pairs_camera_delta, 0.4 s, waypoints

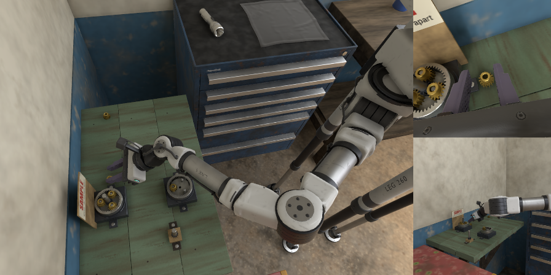R -292 112 779, -84 37 39, -13 -84 52, 32. Camera 786, 6 -53 -85

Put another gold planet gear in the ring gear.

position x=-11 y=+10 z=+15 rotation rx=+0.1 ry=-0.4 rz=+0.3
